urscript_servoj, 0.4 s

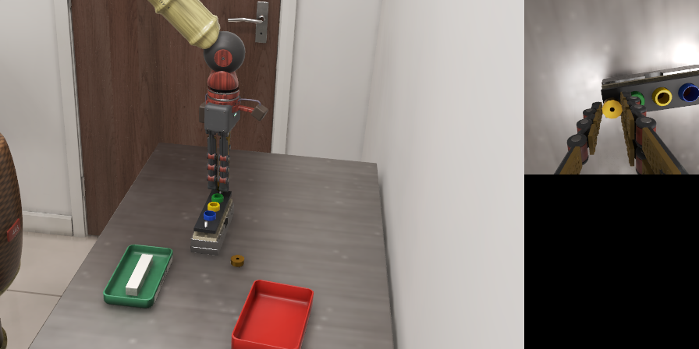R joints -5 23 30 81 0 46 -165, 653 56 94, 0 0 -100, -17 -99 0, 24. Torso joints 243. Camera 821 -1221 747, -6 89 -45, 99 9 5
servoj([-0.0873, 0.4052, 0.5169, 1.4132, 0.0027, 0.7979, -2.8829])
rq_move(208)
set_torso([0.243])

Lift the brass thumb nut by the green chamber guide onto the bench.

servoj([-0.0873, 0.3956, 0.5130, 1.4167, 0.0026, 0.8073, -2.8812])
rq_move(215)
